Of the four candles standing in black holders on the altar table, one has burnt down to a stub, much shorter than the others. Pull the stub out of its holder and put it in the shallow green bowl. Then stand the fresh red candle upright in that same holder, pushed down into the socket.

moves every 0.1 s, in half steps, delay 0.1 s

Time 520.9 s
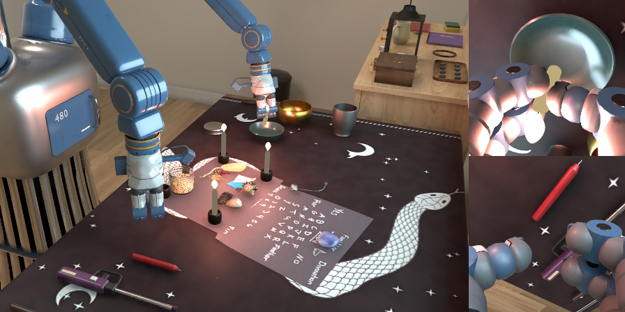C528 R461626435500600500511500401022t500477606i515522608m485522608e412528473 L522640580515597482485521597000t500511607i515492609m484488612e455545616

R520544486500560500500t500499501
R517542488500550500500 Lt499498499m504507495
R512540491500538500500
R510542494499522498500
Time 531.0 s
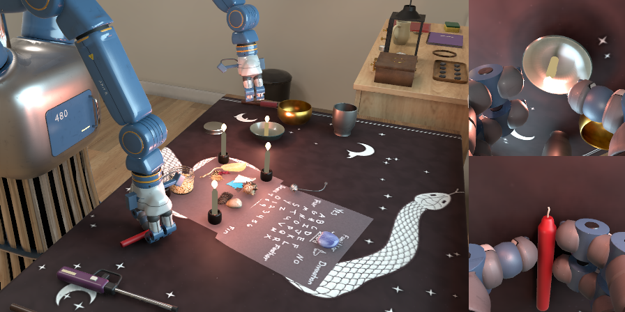C528 R457655459502600498566497425008t500483608i515514611m485514611e417537478 L512626581515597482485521597030t500527608i515475609m485474610e449528622

Rt500502498i500496497m500496497
Rt500507494i500494493m500494493
Rt500511490i500491490m500490490
Ri500490491
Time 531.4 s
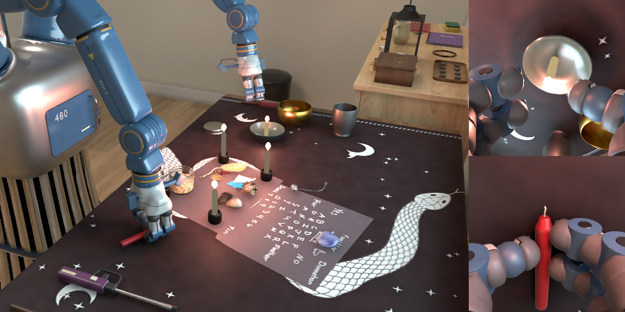C528 R457656459502600498566497425005t500484607i515511610m485512610e417537478 L512626581515597482485520597030t500527608i515475609m485474610e449528622

R500498500501500502500i500490493m500489493
R498492500505500505500
R498488500
R500482498502500500500
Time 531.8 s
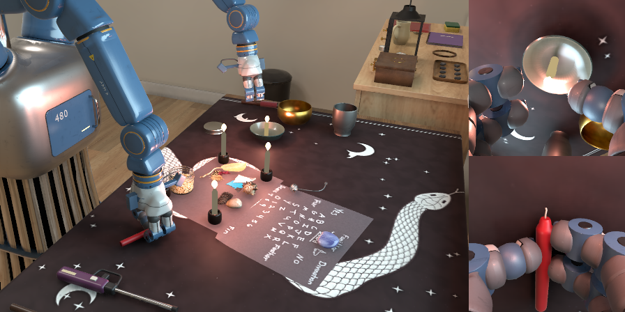C528 R456655459500600500566500425004t500485606i515511610m485511611e416537477 L512626581515597482485520597030t500527608i515475609m485474610e449528622

R500478500
R498474500
R498480500
hold
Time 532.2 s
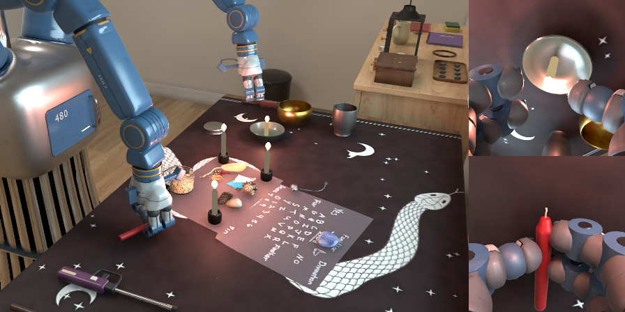C528 R456650459500600501566501425003t500485606i515511610m485511611e415533477 L512626581515597482485520597030t500527608i515475609m485474610e449528622

hold
R500496500
R499482504502500499500
R498468508505498495500
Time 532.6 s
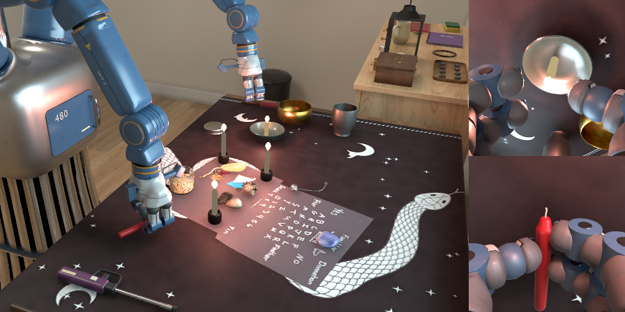C528 R457649459500600501566501425003t500485606i515511610m485511611e415531477 L512626581515597482485520597030t500527608i515475609m485474610e449528622

R499460514514494485500
R501456523525492473500
R499458531535490465500
R498462534540488460500
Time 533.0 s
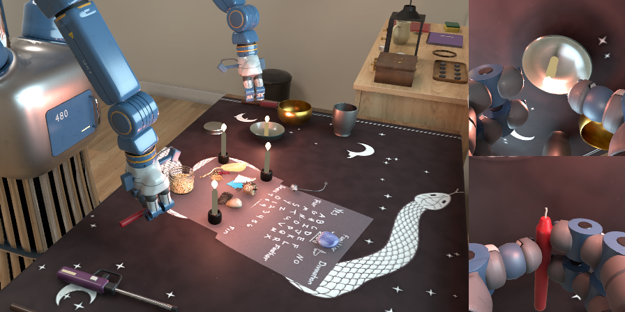C528 R457640463514598514569501428003t500485606i515511610m485511611e403524464 L512626581515597482485521597030t500527608i515475609m485474610e449528622

R500464535542486458500
R502468535544486459500
R502472535546486461500
R502476535546486461500
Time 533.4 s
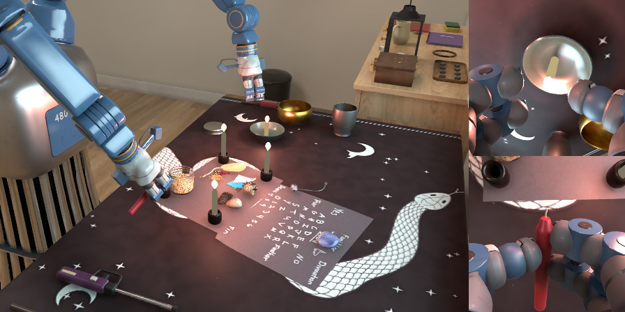C528 R457633471537581546577501436003t500485606i515511610m485511611e383534443 L512626581515597482485520597030t500527608i515475609m485474610e449528622

R502478537548488462500t500509494i500489492m500489492
R501478539550488462500
R502480544549486464500
R502482546551486467500
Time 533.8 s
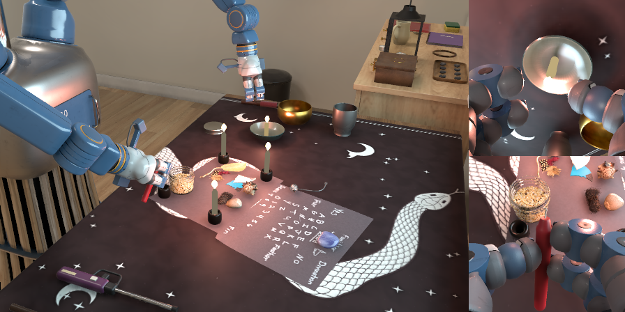C528 R457629479549548573583500444003t500485607i515511610m485510611e370557435 L512626581515597482485520597030t500527608i515475609m485474610e449528622

R503488550548488470500
R502494552543490473500
R501506548533492481500
R499518539521496488500
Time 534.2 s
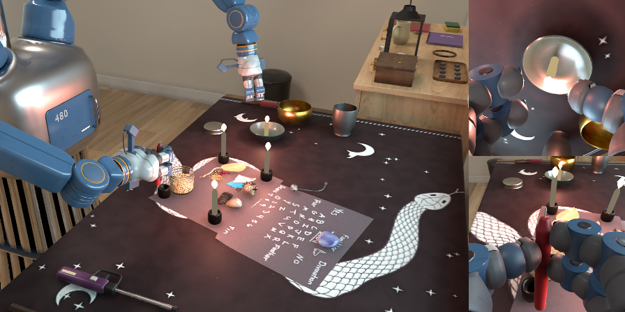C528 R458627489548510587588500452003t500485607i515511610m485510611e369578439 L512626581515597482486520597030t500527608i515475609m485474610e449528622

R500524525510498494500
R499524512
R499516504
hold
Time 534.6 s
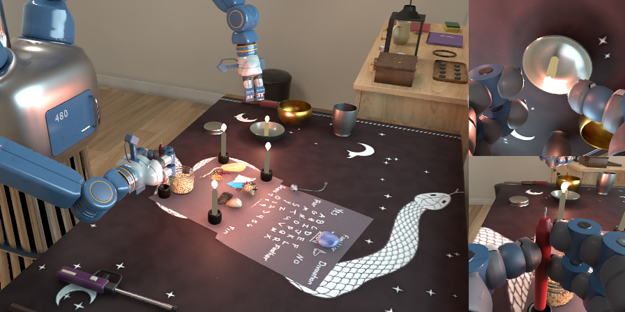C528 R458632494547502588588499453003t500485607i515511610m485510611e370584442 L512626581515597482485520597030t500527608i515475609m485474610e449528622

hold
hold
R502506500
R501514502502500499500
R500518502
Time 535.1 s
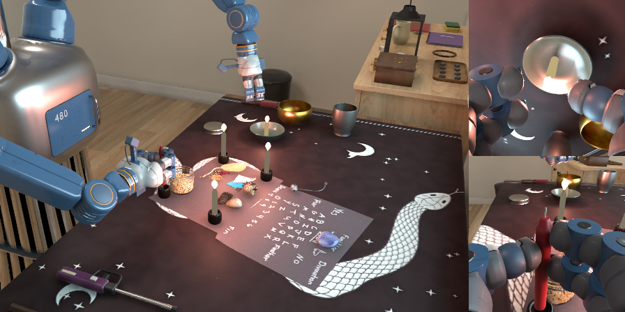C528 R458633494547502588588499453003t500485607i515511610m485510611e371586443 L512626581515597482485520597030t500527608i515475609m485474610e449528622

R500518500
R500518500
R500518500
R500522502
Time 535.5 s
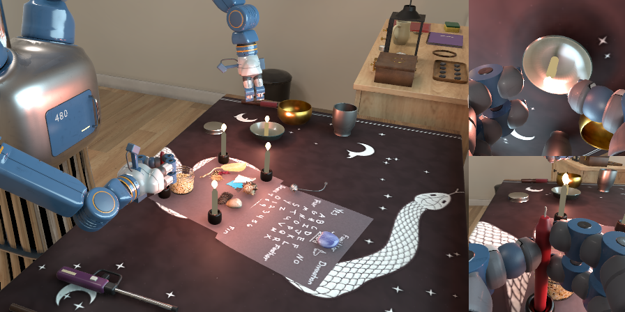C528 R458636494547501588588499453003t500485607i515511611m485510611e372589444 L512626581515597482486521597030t500527608i515475609m485474610e449528622

R500524500
R498522500
R498518500
R498516500
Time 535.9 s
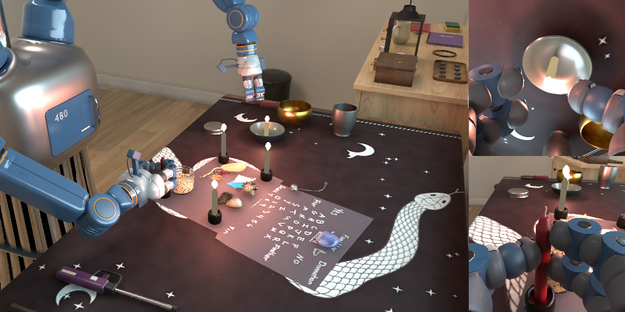C528 R458640494547501588588499453003t500485607i516511611m485510611e373591446 L512626581515597482486521597030t500527608i515475609m485474610e449528622

R500518502
R500518502t500510492i499490492m499490492
hold
hold
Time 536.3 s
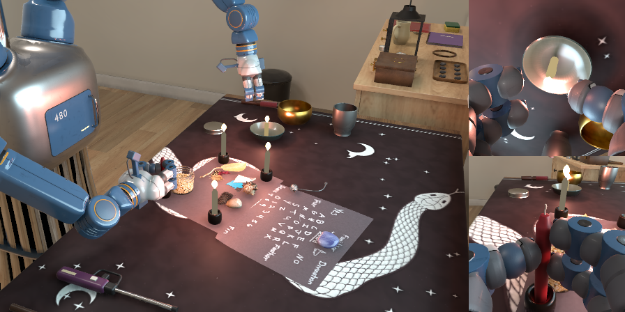C528 R458640494547500588588499453003t500485606i517511610m486510611e373591446 L512626581515597482486521597030t500527608i515475609m485474610e449528622

R498520500t500511491i498489491m499489491
R498524500m498489490
R500526500i498488490
R500526500t500511491
R498526500
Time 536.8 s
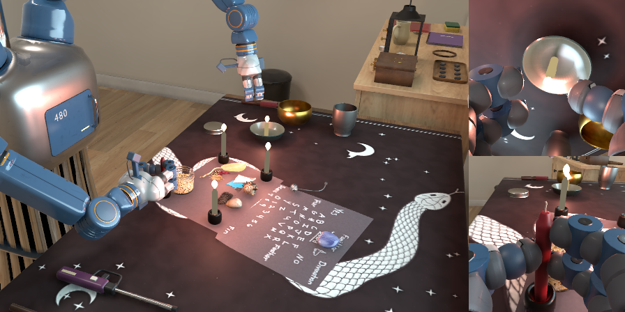C528 R458640494547500588588499453003t500485606i518510610m488510610e373592447 L511626581515597482486521597030t500527608i515475609m485474610e449528622

hold
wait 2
R498530500
R498534500
R498534500
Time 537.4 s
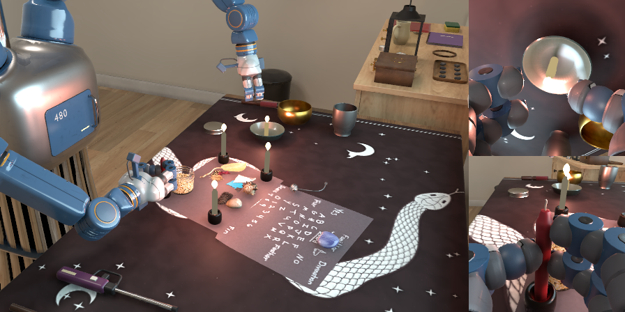C528 R458641494547499588588499453002t500485605i520511610m490510610e374592447 L511626581515597482486521597030t500527608i515475609m485474610e449528622

hold
hold
hold
R500514500498500501500t500505497i498494496m498494496
R500500500t500499500i500499500m500499500
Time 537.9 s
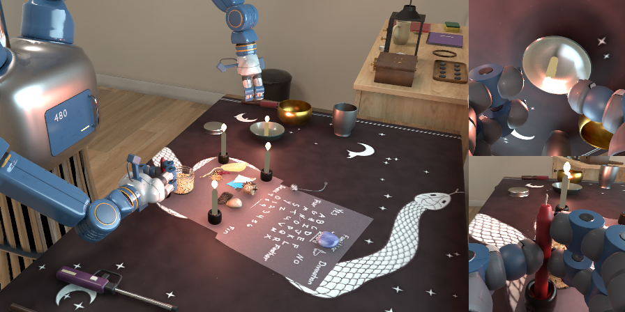C528 R458642494547500588588500453002t500486605i521511610m491510610e374592447 L511626581515597482486521597030t500527608i515475609m485474610e449528622

R500498500500500502500i500501498m500501498
Rt500498500i500502498m500502498
Rt500498499i500503498m500503498
Rt500497500i500503499m500503499
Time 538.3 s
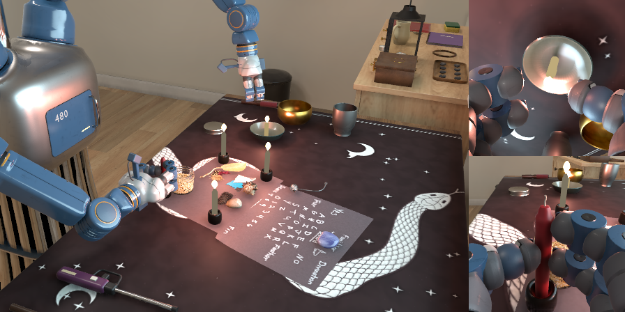C528 R458641494547501588588501453006t500484605i522512609m491513609e373591447 L512626581515597482485520597030t500527608i515475609m485474610e449528622

Rt500490501i497511500m497511500
R500498500t500484502i496516500m496516500
R497492495t500487502i495514500m495515500
R493486488i496511501
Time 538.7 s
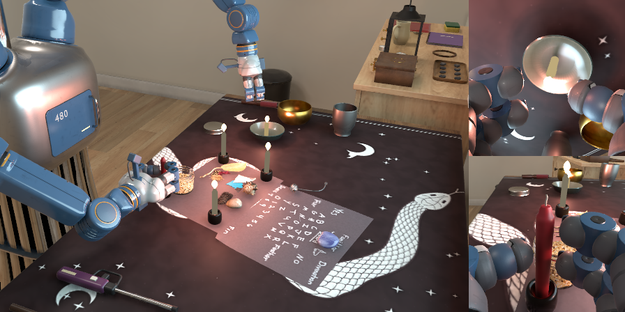C528 R458641494547501588588500453026t500474606i519522609m488522609e373591446 L512626581515597482485520597030t500527608i515475609m485474610e449528622

R488482479t500497501
R484476472m499503501
R479468464i499502500
R477462458
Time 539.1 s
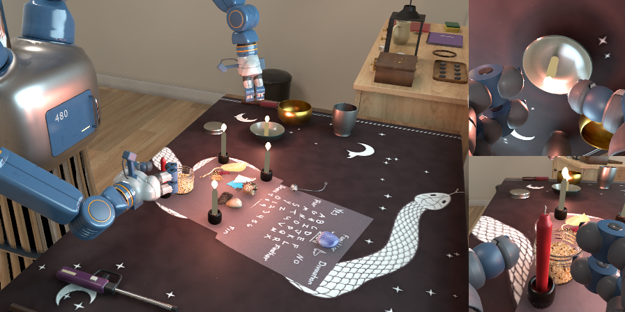C528 R455636489547501588588501453039t500468608i516530610m486530609e369586442 L512626581515597482485520597030t500527608i515475609m485474610e449528622

R474456453
R474452453
R480458463
R485468474
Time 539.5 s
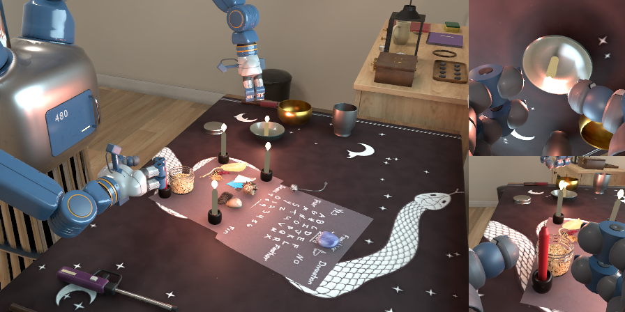C528 R450627479547501588588500453040t500468608i515531609m485530610e363578437 L512626581515597482485520597030t500527608i515475609m485474610e449528622

R493484488
hold
hold
R500500500
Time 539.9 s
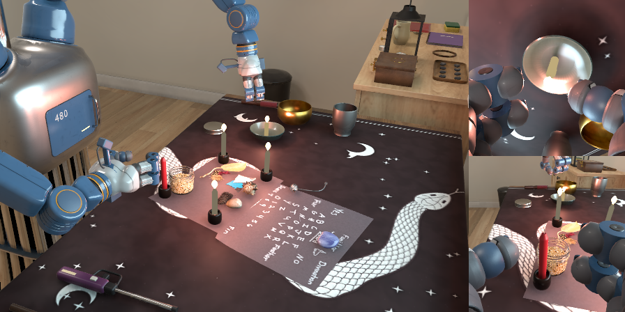C528 R449624476547501588588500453040t500468608i515531609m485530610e362577436 L512626581515597482485520597030t500527608i515475609m485474610e449528622

hold
hold
hold
hold
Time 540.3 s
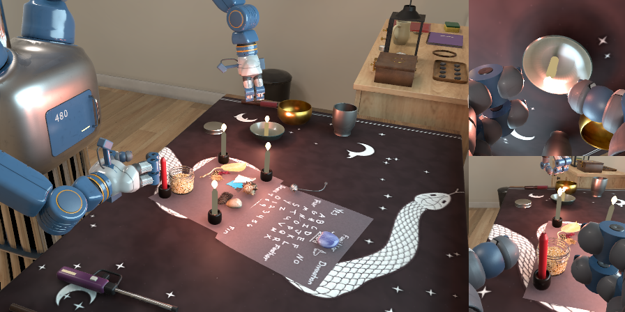C528 R449624476547501588588500453040t500468608i515531609m485530610e362577436 L512626581515597482485520597030t500527608i515475609m485474610e449528622

hold
hold
hold
hold
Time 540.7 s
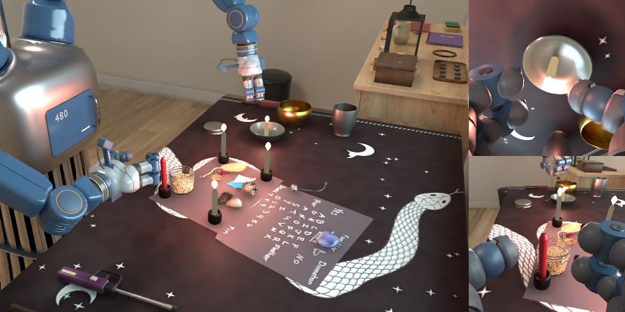C528 R449624476547501588588500453040t500468608i515531609m485530610e362577436 L512626581515597482485520597030t500527608i515475609m485474610e449528622

done
